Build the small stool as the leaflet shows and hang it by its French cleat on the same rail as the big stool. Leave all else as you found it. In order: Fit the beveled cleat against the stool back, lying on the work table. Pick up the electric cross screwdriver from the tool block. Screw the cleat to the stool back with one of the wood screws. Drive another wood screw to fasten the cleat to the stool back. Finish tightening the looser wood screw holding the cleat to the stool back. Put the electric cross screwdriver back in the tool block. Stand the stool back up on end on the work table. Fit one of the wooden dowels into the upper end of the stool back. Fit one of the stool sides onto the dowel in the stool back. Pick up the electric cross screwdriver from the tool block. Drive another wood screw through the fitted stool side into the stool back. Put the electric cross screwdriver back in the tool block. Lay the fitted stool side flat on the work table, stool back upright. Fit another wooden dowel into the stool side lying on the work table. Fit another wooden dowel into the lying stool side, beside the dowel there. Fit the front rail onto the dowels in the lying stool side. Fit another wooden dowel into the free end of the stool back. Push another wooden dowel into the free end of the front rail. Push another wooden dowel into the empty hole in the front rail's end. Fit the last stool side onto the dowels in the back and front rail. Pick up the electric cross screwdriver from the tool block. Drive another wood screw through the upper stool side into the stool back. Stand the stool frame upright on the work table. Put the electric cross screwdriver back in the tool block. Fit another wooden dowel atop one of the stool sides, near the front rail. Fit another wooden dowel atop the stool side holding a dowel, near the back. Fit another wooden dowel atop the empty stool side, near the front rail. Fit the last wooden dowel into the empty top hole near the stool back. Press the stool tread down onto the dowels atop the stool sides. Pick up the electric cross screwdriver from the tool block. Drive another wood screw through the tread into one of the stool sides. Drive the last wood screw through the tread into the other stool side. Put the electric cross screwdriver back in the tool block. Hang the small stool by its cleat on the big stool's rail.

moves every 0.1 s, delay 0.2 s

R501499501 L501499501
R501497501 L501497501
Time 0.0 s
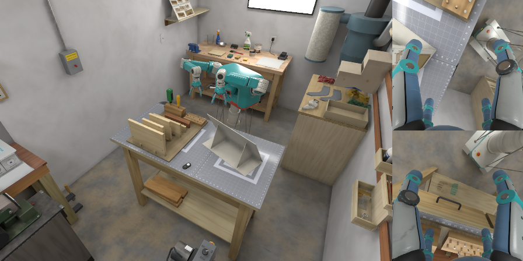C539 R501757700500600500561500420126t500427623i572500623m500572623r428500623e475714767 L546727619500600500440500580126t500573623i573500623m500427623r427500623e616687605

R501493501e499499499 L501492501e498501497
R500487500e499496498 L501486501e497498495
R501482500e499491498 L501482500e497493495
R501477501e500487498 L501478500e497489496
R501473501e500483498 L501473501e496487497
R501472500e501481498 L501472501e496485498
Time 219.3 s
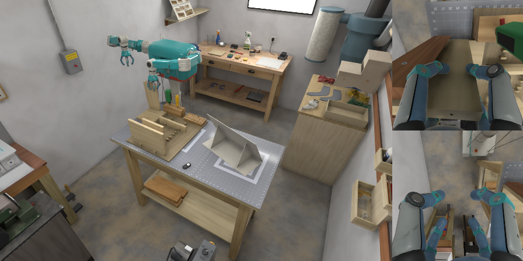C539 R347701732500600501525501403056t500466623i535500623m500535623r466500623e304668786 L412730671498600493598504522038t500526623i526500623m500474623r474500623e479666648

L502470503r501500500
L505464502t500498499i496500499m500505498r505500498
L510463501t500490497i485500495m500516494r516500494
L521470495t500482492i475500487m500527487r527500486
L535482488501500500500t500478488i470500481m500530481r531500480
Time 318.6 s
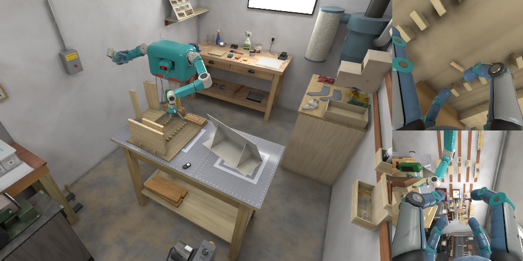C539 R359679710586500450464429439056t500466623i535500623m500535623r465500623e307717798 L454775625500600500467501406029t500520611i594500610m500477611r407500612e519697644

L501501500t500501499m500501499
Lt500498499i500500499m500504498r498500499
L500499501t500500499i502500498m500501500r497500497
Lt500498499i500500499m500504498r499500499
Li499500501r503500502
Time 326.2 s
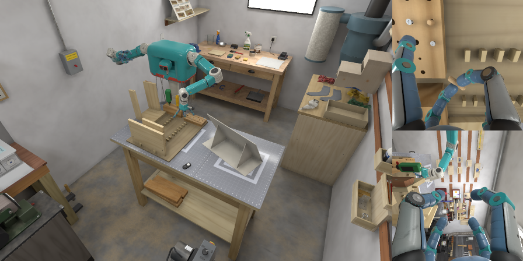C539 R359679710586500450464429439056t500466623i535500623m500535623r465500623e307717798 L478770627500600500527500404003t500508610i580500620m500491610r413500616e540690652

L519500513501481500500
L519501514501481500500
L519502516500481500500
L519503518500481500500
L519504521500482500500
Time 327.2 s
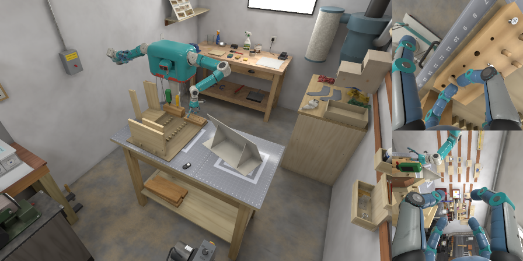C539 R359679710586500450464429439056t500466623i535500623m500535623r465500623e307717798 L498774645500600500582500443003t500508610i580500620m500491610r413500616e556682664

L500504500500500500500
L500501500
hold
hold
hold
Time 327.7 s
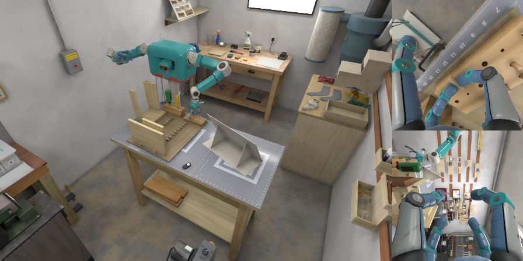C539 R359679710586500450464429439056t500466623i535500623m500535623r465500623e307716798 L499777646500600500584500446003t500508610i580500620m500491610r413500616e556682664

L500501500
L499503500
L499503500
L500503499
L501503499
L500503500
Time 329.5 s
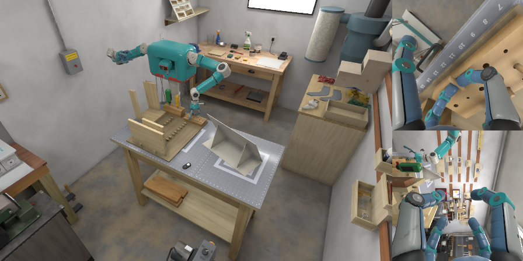C539 R359679710586500450464429439056t500466623i535500623m500535623r465500623e307716798 L498780646499600499584500446003t500508610i580500620m500491610r413500616e556684664

L500500501498500501500
L501500501498500501500
L501501501
hold
L500500500
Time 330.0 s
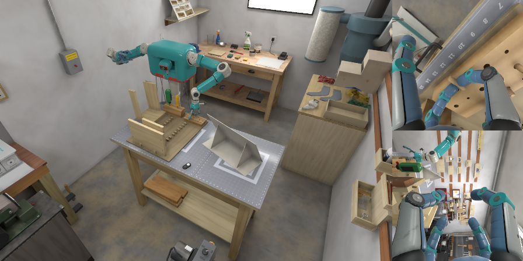C539 R359679710586500450464429439056t500466623i535500623m500535623r465500623e307716798 L498780646497600496584500446003t500508610i580500620m500491610r413500616e556684664

hold
hold
hold
hold
hold
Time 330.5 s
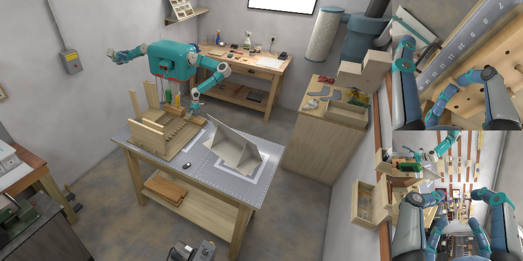C539 R359679710586500450464429439056t500466623i535500623m500535623r465500623e307716798 L498781646497600495584500446003t500508610i580500620m500491610r413500616e556684664

Li499500500m500503499r499500499
Lt500499500m500501500r501500500
Lt500501500i501500500m500499500r499500500
Lt500502500i501500500m500498500
Lt500503500m500497500r499500499
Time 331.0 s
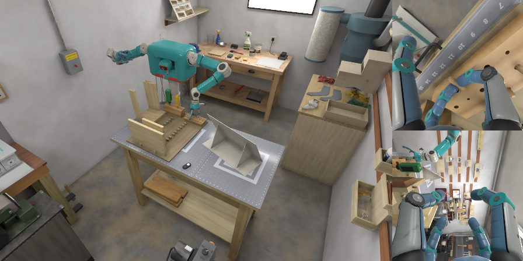C539 R359679710586500450464429439056t500466623i535500623m500535623r465500623e307716798 L498781646497600495584500446003t500508611i579500620m500491611r414500617e556684664

Lm500498500r501500501
Lt500504500m500496500r501500501
L500499500t500504500m500496500
Lm500497500r501500500
Lt500501500m500499500
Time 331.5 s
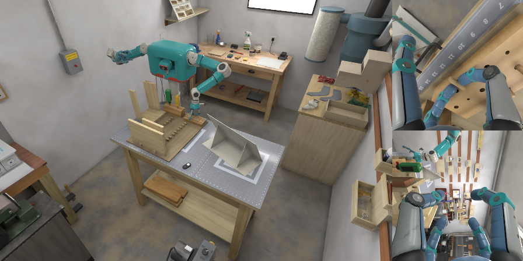C539 R359679710586500450464429439056t500466623i535500623m500535623r465500623e307716798 L498781646497600495584500446010t500511610i580500620m500488610r413500616e556684664

Lt500502500i504500497m500498500r499500499
Lt500502501i510500494m500498501r493500495
L501499501500500500500t500503501i511500493m500497501r492500494
L501497501i510500493r489500491
L500495500t500505500i507500494m500496500r493500494
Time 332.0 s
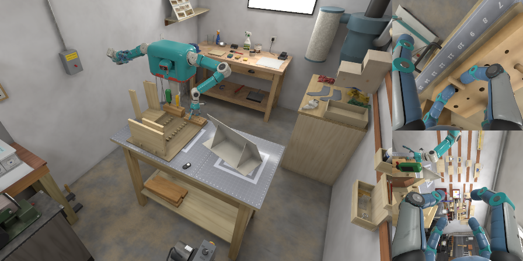C539 R359679710586500450464429439056t500466623i535500623m500535623r465500623e307716798 L498781646497600495584500446017t500515611i584500617m500485610r414500617e556684664

L500492500t500504500m500496500
L500490501t500503500m500496500
L500485501t500502500
L500481500i501500499
L500482500
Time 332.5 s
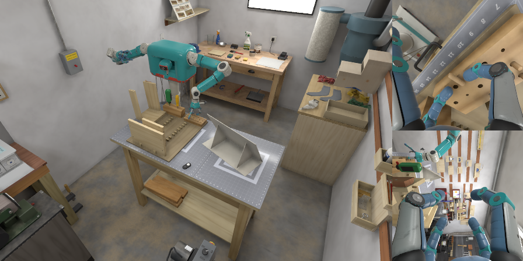C539 R359679710586500450464429439056t500466623i535500623m500535623r465500623e307716798 L498778646497600495584500446027t500520611i595500609m500480611r405500610e557683665

L500487501
L501492501
hold
hold
hold
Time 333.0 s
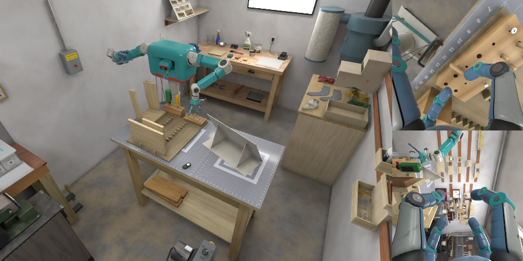C539 R359679710586500450464429439056t500466623i535500623m500535623r465500623e307716798 L498771646497600495584500446030t500521611i596500608m500479611r405500610e558678667

Lt500502502i499500501m500498502r500500499
Lt500513509i494500505m500487509r505500504
Lt500529514i486500510m500469514r513500509
Lt500540510i480500512m500458510r518500510
Lt500536503i482500510m500463503r515500508
Lt500523498m500477498
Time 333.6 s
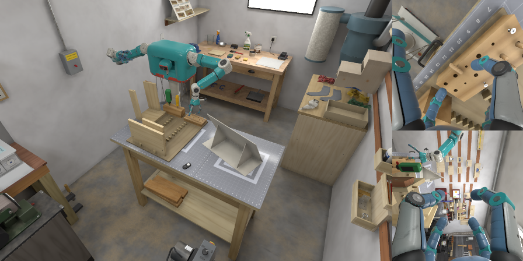C539 R359679710586500450464429439056t500466623i535500623m500535623r465500623e307716798 L499771646497600495584500446071t500542624i587500615m500458624r415500618e558678667

hold
Li498500501
hold
L501498499499501500500t500497501i496500502m500502501r504500501
L502497497498503499500t500493502i490500503m500509503r510500503
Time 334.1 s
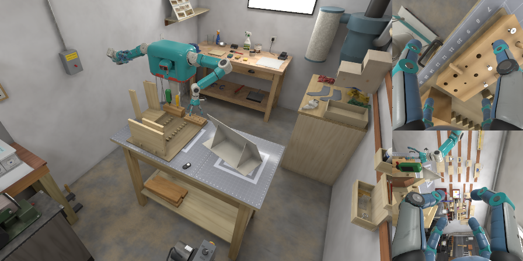C539 R359679710586500450464429439056t500466623i535500623m500535623r465500623e307716798 L499771646497600495584500446126t500573623i573500623m500428623r427500623e558678667

L506494493495506498500t500495500i495500500m500504500r504500500
L510491488491511497500r502500499
L513488484488515496500t500499499i500500498m500500498r500500498
L514487481486517495500t500498499i498500499m500502499r502500499
L515486480485518494500t500497499i496500499m500503499r503500499
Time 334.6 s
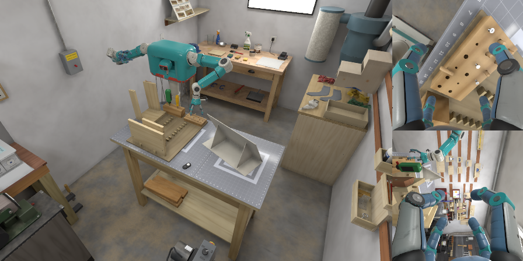C539 R359679710586500450464429439056t500466623i535500623m500535623r465500623e307716798 L502768641499599485577491437120t500567624i566500624m500433624r434500624e559676668

L515487481485519493500t500496500i496500500m500504500r504500500
L514489482485519493500t500496500i495500500m500504500r504500500
L513492483484518494500t500497500i495500500m500504500r504500500
L513493484484518493500t500492500i495500500m500504500r504500500
L511495487484518493500t500498500i495500500m500504500r504500500
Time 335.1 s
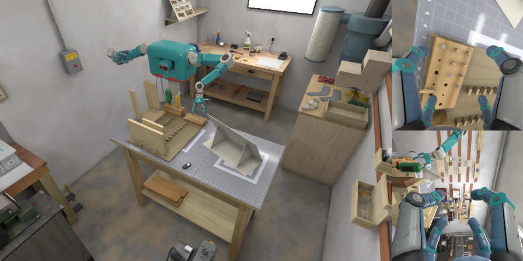C539 R359679710586500450464429439056t500466623i535500623m500535623r465500623e307716798 L509762630501591458549463421109t500561623i560500623m500438623r439500623e562670674

L510497489484518493500t500492500i495500500m500509500r504500500
L509498493484518492500i495500500m500504500r504500500
L508499498483517492500t500492500i495500500m500504500r510500500
L506500502483517492500t500495500i495500500m500504500r505500500
L504501506483516491500t500494500i495500500m500510500r505500500
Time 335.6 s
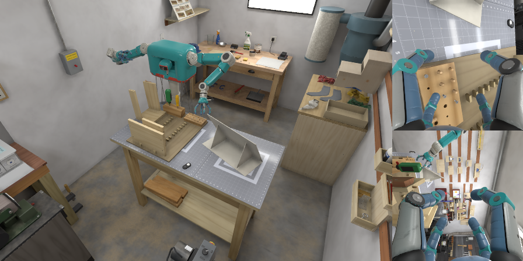C539 R359679710586500450464429439056t500466623i535500623m500535623r465500623e307716798 L515760623494575434515436425092t500552623i553500623m500446623r445500623e564668678

L501503511482516491500i495500500m500504500r505500500
L498505516482516490500t500494500i495500500m500505500r510500500
L495506521482515490500t500495500i495500500m500505500r505500500
L492507525482515490500t500496500i495500500r505500500
L489508528482515489500t500496500i495500500m500505500r505500500
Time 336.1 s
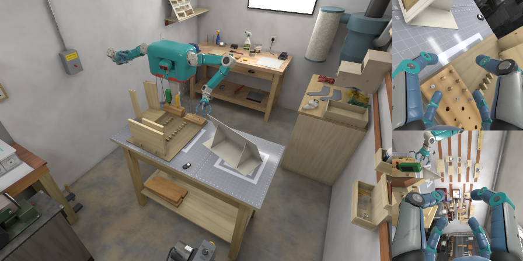C539 R359679710586500450464429439056t500466623i535500623m500535623r465500623e307716798 L515762629483553417482415450076t500543623i546500623m500453623r455500623e566673678

L488508529483513489500t500495500i495500500m500505500
L489508527484512490500t500495500i495500500m500505500r505500500
L491509523486511491500t500495500i495500500m500505500r505500500e498530499
L493508518488509492500t500495500i495500500m500505500r505500500
L494507514489508493500t500495500i490500500m500507500r505500500
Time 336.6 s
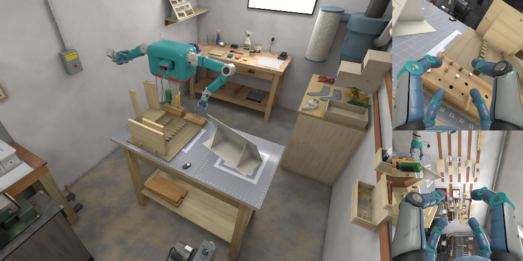C539 R359679710586500450464429439056t500466623i535500623m500535623r465500623e307716798 L509766643469530410457411485062t500536623i539500623m500461623r461500623e567690677

L496507512490507493500t500495500i495500500r506500500
L497507510491506493500t500495500i495500500m500506500r506500500
L497507510491506493500t500495500i495500500m500506500r506500500
L497507510491506494500t500495500i495500500m500506500r506500500
L497507509491506494500t500495500i495500500m500506500r506500500
